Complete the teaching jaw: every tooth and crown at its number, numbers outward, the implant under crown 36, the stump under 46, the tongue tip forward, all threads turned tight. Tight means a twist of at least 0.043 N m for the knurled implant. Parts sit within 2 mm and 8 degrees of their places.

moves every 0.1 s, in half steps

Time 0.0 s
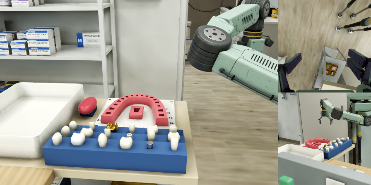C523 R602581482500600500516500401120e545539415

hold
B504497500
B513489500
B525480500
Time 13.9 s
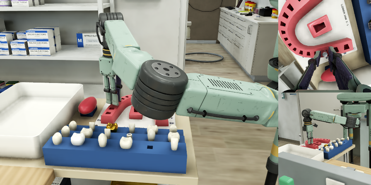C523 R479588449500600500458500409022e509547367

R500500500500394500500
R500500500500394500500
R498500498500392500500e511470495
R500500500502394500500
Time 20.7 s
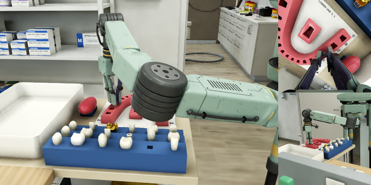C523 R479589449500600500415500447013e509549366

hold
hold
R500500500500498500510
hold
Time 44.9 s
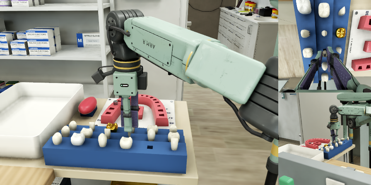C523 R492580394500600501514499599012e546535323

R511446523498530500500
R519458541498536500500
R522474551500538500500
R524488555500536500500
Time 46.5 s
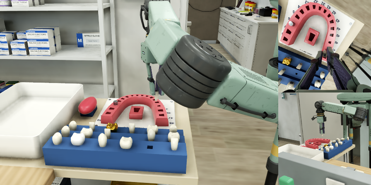C523 R513577439500600500595500531012e520534351

R516530536502532500500e472526529
R510530519502526500500
R503520506500516500500
R502506502500506500500
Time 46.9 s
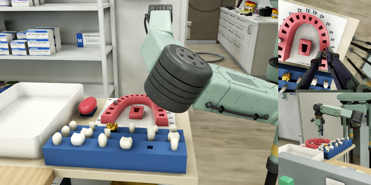C523 R516582444500600500599500513012e516539356

R500500500
hold
hold
hold
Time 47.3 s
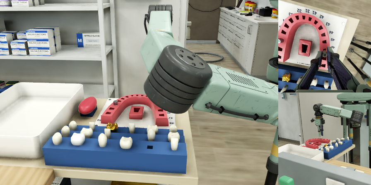C523 R516583445500600500599500512012e516539356

R500510500
R500524500
R500530500
R500526500
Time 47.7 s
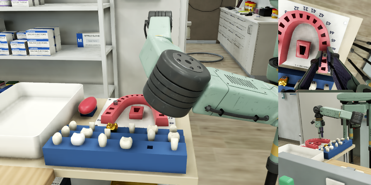C523 R516588445500600500599500512012e515541356

R500518500
R500512500
R500506500
hold
hold
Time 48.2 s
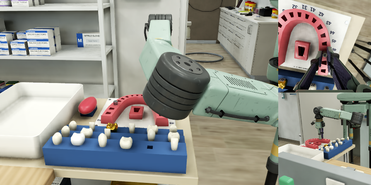C523 R516589445500600500599500512012e515542355

R500504500500500500511
hold
hold
hold
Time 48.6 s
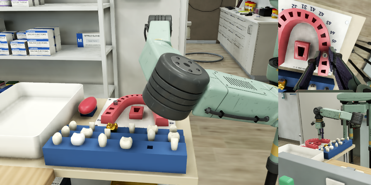C523 R515590445500600500599500512023e515542355

hold
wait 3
R500484496500488500500
R501468492500476500500
R504464480500470500500
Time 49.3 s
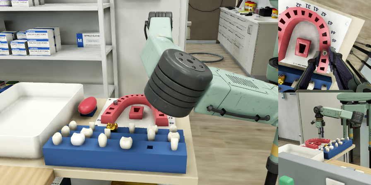C523 R516587444500600500598500518023e516539354

R505468470500466500504
R506478462500464500500
R507482459500464500500
R507488457498464500500
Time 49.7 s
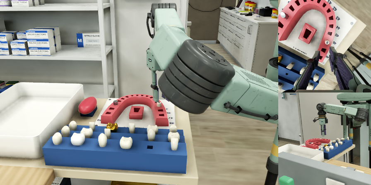C523 R517581436500600501589500546028e523535347

R507490457498464500500
R507494455500466500500
R509494455500466498500
R509496455500464498500
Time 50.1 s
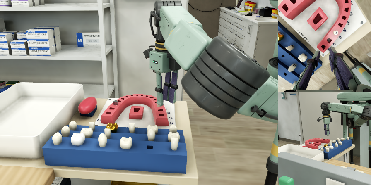C523 R519579426500600500573500568027e531532337

R507498455500464500500
R507500455498464500500
R509500455498464500500e540500466
R507502455500464500500e542502465
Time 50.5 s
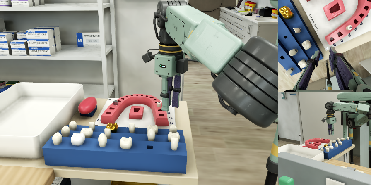C523 R521579416500600500552500586027e541531329

R507506455500464500500e546500465
R507510455500464498500
R507514459498466498500
R506522468498464500500
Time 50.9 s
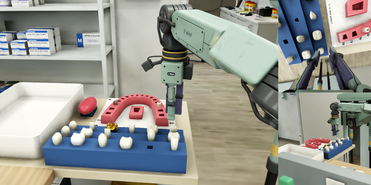C523 R522580407500600501530499595027e551532322

R505528478500466500500e520512482
R503518490500480500500e503518488
R500506496
R500500500
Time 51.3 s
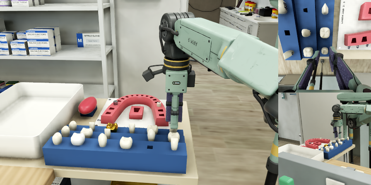C523 R523585403500600500511500599027e554534319

hold
R500500500500500500500
R500504502
R499506506
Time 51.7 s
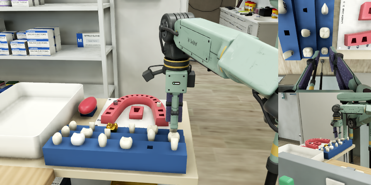C523 R523585404500600500511500599027e553534319

R500512504
R500518500
R500522500
R500522500
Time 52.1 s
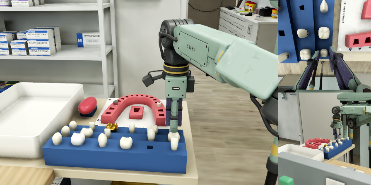C523 R523589404500600500511500599027e553535319

R498518500
R498512500
hold
hold
R502500500500500500486
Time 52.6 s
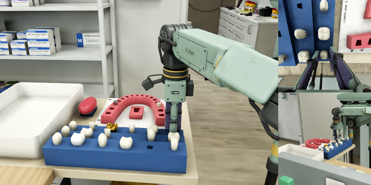C523 R522591404500600500511500599027e552536319

hold
R500500498
hold
hold
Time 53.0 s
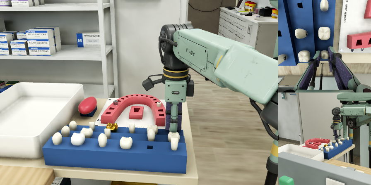C523 R523591404500600500511500599021e552536319

hold
hold
hold
R500480500
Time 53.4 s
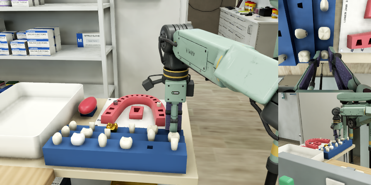C523 R523591404500600500511500599021e552536319

R500458500
R500438502500508500500
R497428508500518500500
R495430524500526500500
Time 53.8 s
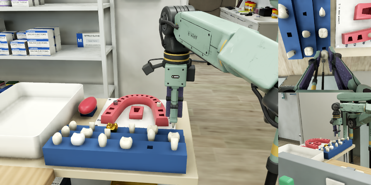C523 R522579405500600501518500598021e553532320

R493444539498532500500
R489462557498534500500
R488478569500536500500
R485492573500534500500e435494559
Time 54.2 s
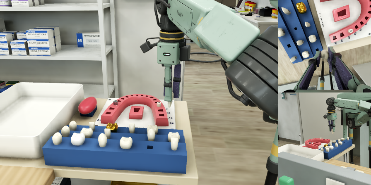C523 R520570416500600500542500591021e542527331

R485498573502534500500
R485504575502536500500
R487510575502536500500
R487514573500534500500
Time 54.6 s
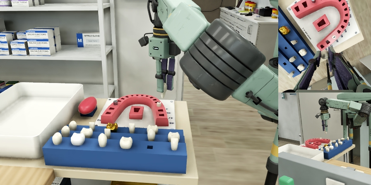C523 R517570433501600500564500576021e529527345

R486516571500534502500
R486518571502534502500
R488522569502534500500
R488528565502534500500
